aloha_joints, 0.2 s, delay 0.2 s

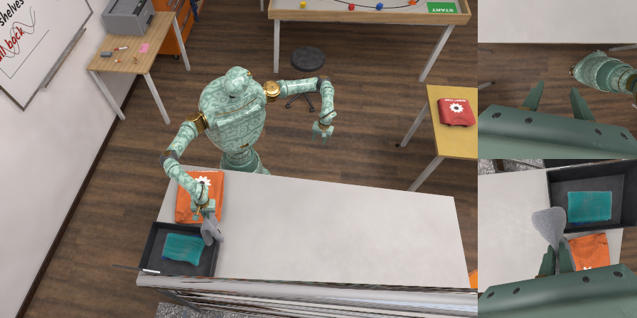R joints 118 47 -100 67 -126 120 5, 578 -398 366, 11 -8 -99, -46 -89 2, 8. L joints 81 80 -65 116 134 -113 23, 402 371 260, 5 -16 -99, -76 -64 6, 51. Torso joints 346. Base. Camera 1203 -379 1766, -51 16 -85, 43 90 -9
[1.407, 1.392, -1.129, 2.016, 2.340, -1.966, 0.405, 0.46, 2.064, 0.819, -1.738, 1.171, -2.207, 2.094, 0.096, 0.08, 0.346, 0.000, 0.000, 0.000]

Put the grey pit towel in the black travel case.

[1.407, 1.392, -1.129, 2.015, 2.340, -1.966, 0.404, 0.46, 2.054, 0.815, -1.762, 0.963, -2.211, 2.067, 0.012, 0.04, 0.346, 0.000, 0.000, 0.000]
